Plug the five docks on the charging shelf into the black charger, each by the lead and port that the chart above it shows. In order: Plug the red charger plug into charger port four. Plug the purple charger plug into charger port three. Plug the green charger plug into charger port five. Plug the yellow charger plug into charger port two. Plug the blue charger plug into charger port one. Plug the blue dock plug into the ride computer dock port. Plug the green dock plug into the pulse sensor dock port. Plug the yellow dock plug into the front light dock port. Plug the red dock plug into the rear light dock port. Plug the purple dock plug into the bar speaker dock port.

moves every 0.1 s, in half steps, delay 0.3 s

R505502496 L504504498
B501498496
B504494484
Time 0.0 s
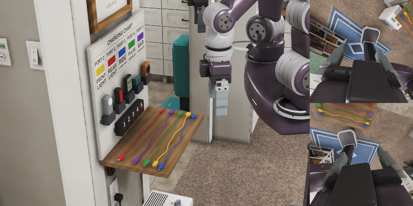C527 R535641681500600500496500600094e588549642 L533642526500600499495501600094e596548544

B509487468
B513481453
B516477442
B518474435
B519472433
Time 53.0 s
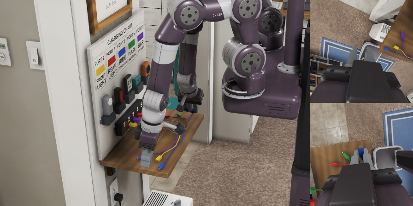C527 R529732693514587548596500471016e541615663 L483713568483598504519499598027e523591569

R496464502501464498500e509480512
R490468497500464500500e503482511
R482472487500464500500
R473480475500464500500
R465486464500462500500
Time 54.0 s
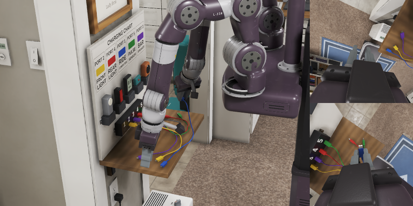C527 R513715682478587545589500545016e553598658 L483713568483598504519499598027e522591569

R431510422497466501500
R432512425497466501500
R435512429499466502500
R435514431497466501500
R437520437497466501500
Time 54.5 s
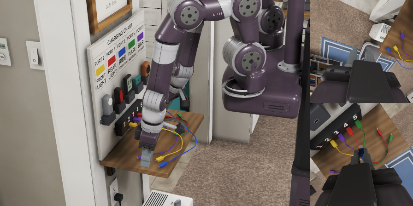C527 R493717662464587535569499572016e546603648 L483713568483598504519499598027e523591569

R441530450499468502500
R448536466499470502500
R461534483497476501500
R475530495497482501500
R493516501
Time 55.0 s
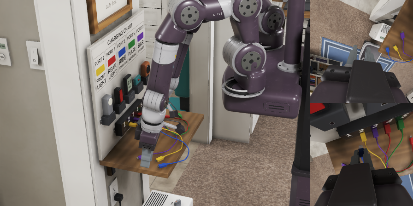C527 R474723646455587523544499590016e538612643 L483713568483598504519499598027e523591569

hold
R511502504500500500500
hold
hold
hold
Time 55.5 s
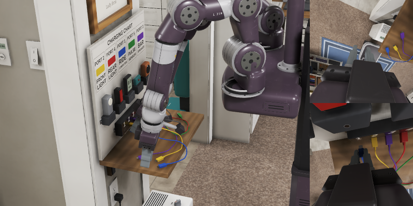C527 R469727645454587518536500593016e536616644 L483713568483598504519499598027e523591569

hold
R503500506
R497500510501500503500e475522516
R497500510e475524516
R500498509e472520514
R499500506e467518514
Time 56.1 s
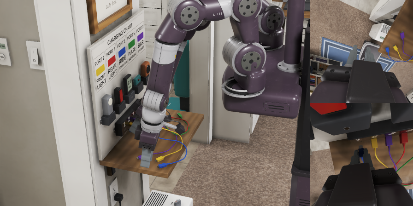C527 R468727646453587518536500593016e535617644 L483713568483598504519499598027e523591569

R499502506e467520514
R500500509e469520515
R497498510e469520515
R491498511e468522516
R488498514501502503500e468524516
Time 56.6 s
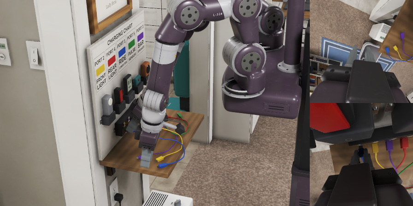C527 R465727647453587518536500593016e534618645 L483713568483598504519499598027e523591569

R488500514e471524516
R491500511e474524513
R494498510e477524512
Re477522512
R501498507
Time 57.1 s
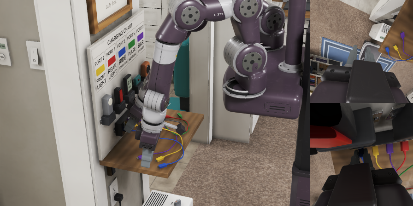C527 R463727647455587517536500593016e531618646 L483713568483598504519499598027e522591569

R506498506
R512498502
R517498503
R518498501
hold
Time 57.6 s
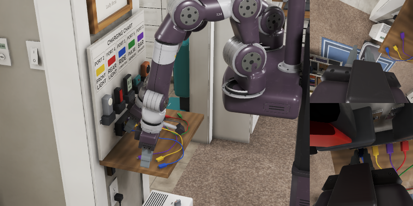C527 R463727647454587518536500593016e532618646 L482713568483598504519499598027e522591569

hold
R517498503500500500511 L513500498500500500496
hold
R518498501
L512504500
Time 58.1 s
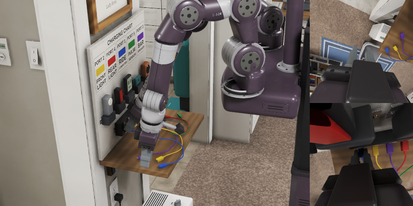C527 R463727647453586518536500593016e533618646 L482713568483598504519499598023e522590569

R515496502
R519486499
R532474500
R548464504499500497500
R565460516498502495500
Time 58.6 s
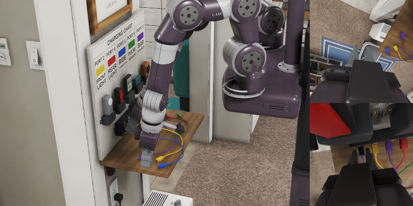C527 R465725646453586518536500593027e534616645 L482713568484599504519499598023e522591569

R576464529497504494500
R583468540498506492500
R588472548497506489500
R590474553495504488500
R588478556495506488500
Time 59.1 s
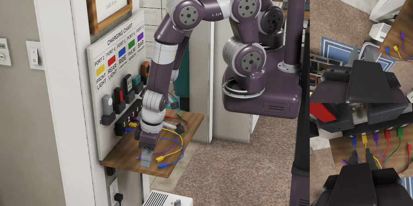C527 R481715651457589517538501592027e543602649 L483713568483599504519499598023e522591569

R588484564497506489500e506474550
R584490571497506489500e504482553 L510502499
R578494574497506489500e501488556 L513504505499496502500e451506505
R576496577498506492500 L519510520501488503500
R572500580498504492500 L523516536500480504500
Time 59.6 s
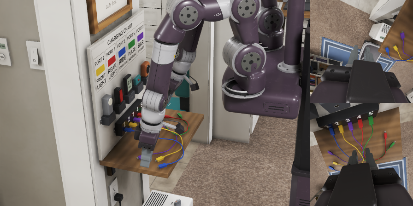C527 R502709667466593514542501591027e556591660 L482713568483599504519499598023e522591569

R571502582498504492500 L526518551501474507500
R555498573498504496500 L524516551501474510500
R535494552500504500500 L519510536501482510500
R524492539502504501500 L516506525501486507500
R520492534 L515506518498488503500e454506529
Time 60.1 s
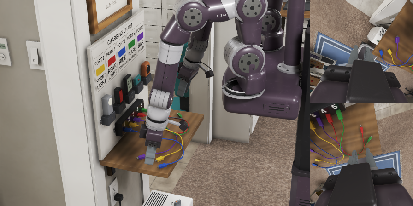C527 R519710686474596512545501589027e565590671 L485717577479598501503500600023e526594575

R521494535502502501500 L516508516497488505500e446506531
R531496547501502498500 L521518523499486513500e452516537
R544498569499504497500 L523520536502482522500e458524550
R554502583499506497500 L522520547501478526500e465532565
R558506588499504497500 L522522547497476526500e466540580
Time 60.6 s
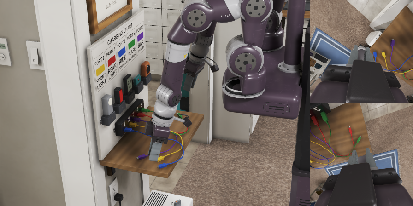C527 R525710697476596511547501588027e570590677 L488719584473596495489502599023e531597582

R557504585500504496500 L523528545495474520500e467546591
R560506585498506495500 L525538546497470514500e470554598
R554508574498504495500 L525542542498472508500e477556586
R545506555500502496500 L522536531500480504500e482546561
R533506530 L518524517502488501500
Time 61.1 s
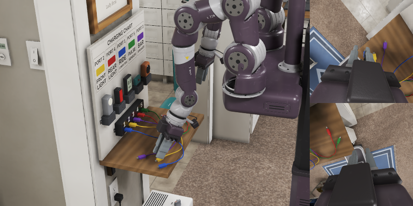C527 R541712721482598508551502586027e574591695 L493727599455588483464500593023e528607605

R519504506 L511510504
R510502494503502499500
hold
R507502492
L505508496500498500500
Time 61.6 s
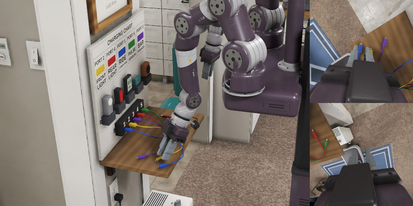C527 R547713730484598508552502586027e575591702 L495733604456587478454499589023e529613613

L505520496500496500500
L505528496500496500500
L506528494500496500500
L506524494
L505516496
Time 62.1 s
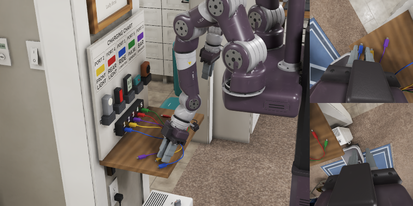C527 R546713730484598508552501585027e575591702 L495736604457587477452500588023e528616614

L504510498
L504506498
hold
hold
L505502496500500500477
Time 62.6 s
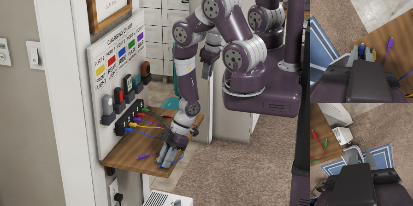C527 R546713730484598508552501585027e575591702 L495740604457587476451500587023e527620614

hold
hold
hold
hold
hold
hold
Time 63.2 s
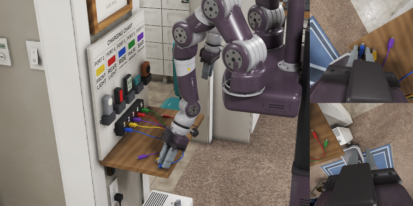C527 R546713730484598508552501585027e575591702 L495741604457587477451500587018e527621614

hold
L499484497500504500500
L496466500500508500500
L493444505500514500500
L491428508500520500500
L489418512500528500500
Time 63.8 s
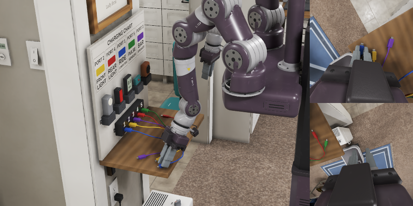C527 R546713730484598508552501585027e575591702 L495738604457587478453499589013e527617613

L488412516499532502500
L490414526497534501500
L490422538497534501500
L488434558500532500500
L488448578500532500500
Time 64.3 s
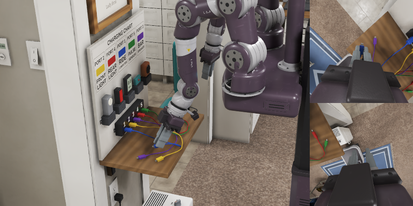C527 R546713730485598508552501585027e575591702 L492719608453587488473499596013e531600608

L488462590500530500500
L490474595500526500500
L490482598500524500500
L491488596500524500500
L489492593503524499500
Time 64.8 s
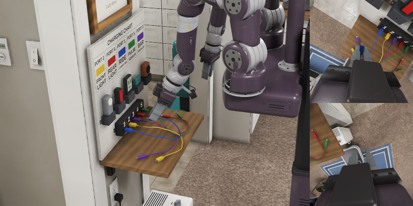C527 R546713730485598508552501585027e575591702 L487701629451587503506500600013e535584612

L487496584503522499500
L479508573500520500500
L473520560500518500500
L475524541502514501500
L481520521502512501500
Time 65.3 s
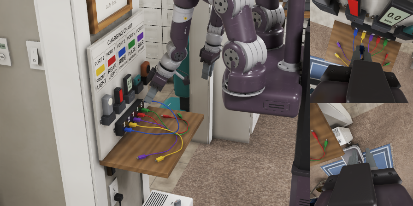C527 R546713730484598509552501585027e575591702 L483698652453588512525500597013e533584621

L493512505
L503506495
hold
hold
L500502496502500501500
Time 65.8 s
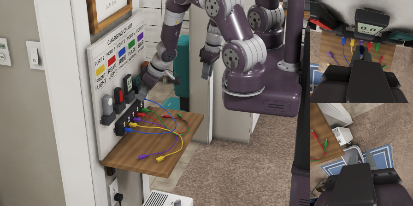C527 R546713730484598508552501585027e575591702 L476703663455588517536501593013e528590627

L495502497503500502500
L494502494
L496502495
L496504495
L496504495
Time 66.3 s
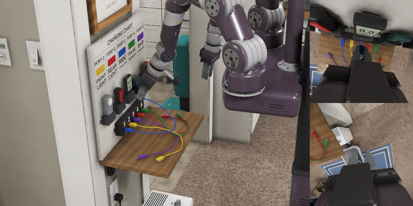C527 R546713730484598508552501585027e575591702 L474703664454587518536500593013e527590626

L496502495
L494500494
L490500497
L485500498
L482502499
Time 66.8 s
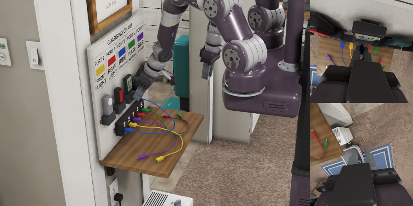C527 R546713730484598508552501585027e575591702 L472703665455588518536500593013e525591627

L484502500
hold
hold
L496502495
L501500494
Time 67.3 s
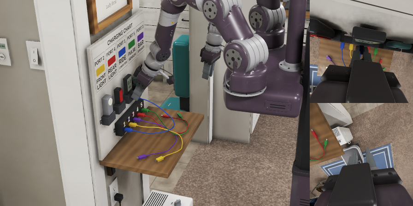C527 R547713730484598508552501585027e575591702 L471703666456588518537500593013e523591628

L508500491
L510500490
L513500489
hold
hold
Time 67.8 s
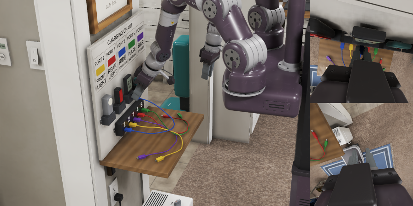C527 R546713730485598508552501585027e575591702 L471703666455587518536500593013e525591627

R511502493500500500494 L511500488499500502511
R510502494 L513498489
L519490488
L522482482
L530474467499498497500
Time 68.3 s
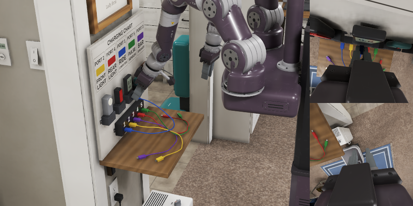C527 R546713730485598508552501585025e575591702 L471703665454587518536500593023e525591627

L539470451498498495500
L544476431498498492500
R508500493 L545486413496496491500
L544492401495494488500
R507502492 L541498395494492485500
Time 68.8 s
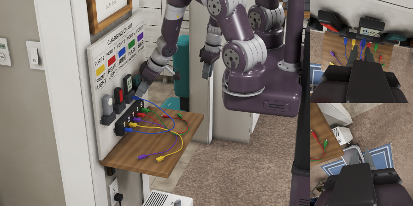C527 R546713730485599508552501585021e575591702 L478695659456588517535500594024e531581620

R496506482502508501500 L533506390493494487500
R483512465503516502500 L525514390495494488500
R468518447504524505500 L517522388497494489500
R456522436507530508500 L508526388496494491500
R452520434511530513500 L503526389496494491500
